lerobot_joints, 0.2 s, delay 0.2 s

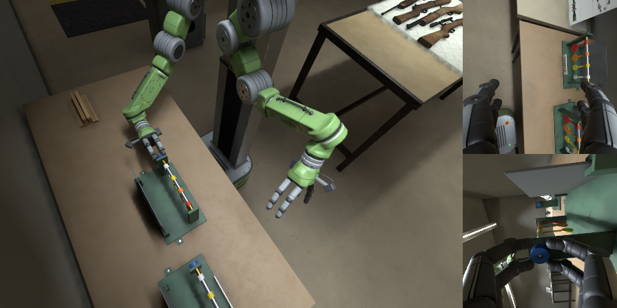R joints -19 0 26 35 126 -83 87, 433 166 128, 7 100 0, -8 1 -100, 19, tips 19 -17 130, 18 17 131, -18 17 131, -18 -17 130. L joints 85 -37 77 76 64 -118 138, 218 589 260, 43 27 -86, 90 -13 41, 126, tips 18 74 147, 18 -74 147, -18 -74 147, -18 74 147. Torso joints 847. Base. Camera 574 616 948, -39 -33 -86, -78 61 12
{"right_j1.pos": -18.7, "right_j2.pos": -0.2, "right_j3.pos": 25.5, "right_j4.pos": 35.4, "right_j5.pos": 125.7, "right_j6.pos": -83.2, "right_j7.pos": 87.0, "right_grip.pos": 15, "right_thumb_x.pos": 18.8, "right_thumb_y.pos": -17.5, "right_thumb_z.pos": 130.3, "right_index_x.pos": 18.4, "right_index_y.pos": 17.1, "right_index_z.pos": 130.5, "right_middle_x.pos": -18.4, "right_middle_y.pos": 16.9, "right_middle_z.pos": 130.5, "right_ring_x.pos": -18.4, "right_ring_y.pos": -16.9, "right_ring_z.pos": 130.4, "left_j1.pos": 85.0, "left_j2.pos": -37.4, "left_j3.pos": 77.5, "left_j4.pos": 76.2, "left_j5.pos": 64.0, "left_j6.pos": -118.1, "left_j7.pos": 137.7, "left_grip.pos": 100, "left_thumb_x.pos": 18.4, "left_thumb_y.pos": 74.0, "left_thumb_z.pos": 146.6, "left_index_x.pos": 18.4, "left_index_y.pos": -74.1, "left_index_z.pos": 146.5, "left_middle_x.pos": -18.4, "left_middle_y.pos": -74.1, "left_middle_z.pos": 146.5, "left_ring_x.pos": -18.4, "left_ring_y.pos": 74.1, "left_ring_z.pos": 146.5, "t1.pos": 847.5, "forward.pos": 0.0, "left.pos": 0.0, "turn_left.pos": 0.0}

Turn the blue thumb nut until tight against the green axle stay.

{"right_j1.pos": -18.7, "right_j2.pos": 2.4, "right_j3.pos": 18.0, "right_j4.pos": 41.8, "right_j5.pos": 125.2, "right_j6.pos": -82.9, "right_j7.pos": 36.1, "right_grip.pos": 15, "right_thumb_x.pos": 18.8, "right_thumb_y.pos": -17.8, "right_thumb_z.pos": 130.6, "right_index_x.pos": 18.4, "right_index_y.pos": 17.4, "right_index_z.pos": 130.5, "right_middle_x.pos": -18.4, "right_middle_y.pos": 17.1, "right_middle_z.pos": 130.7, "right_ring_x.pos": -18.4, "right_ring_y.pos": -16.8, "right_ring_z.pos": 130.5, "left_j1.pos": 85.0, "left_j2.pos": -37.4, "left_j3.pos": 77.5, "left_j4.pos": 76.2, "left_j5.pos": 64.0, "left_j6.pos": -118.0, "left_j7.pos": 137.7, "left_grip.pos": 100, "left_thumb_x.pos": 18.4, "left_thumb_y.pos": 74.0, "left_thumb_z.pos": 146.6, "left_index_x.pos": 18.4, "left_index_y.pos": -74.1, "left_index_z.pos": 146.5, "left_middle_x.pos": -18.4, "left_middle_y.pos": -74.1, "left_middle_z.pos": 146.5, "left_ring_x.pos": -18.4, "left_ring_y.pos": 74.1, "left_ring_z.pos": 146.5, "t1.pos": 847.5, "forward.pos": 0.0, "left.pos": 0.1, "turn_left.pos": 0.0}
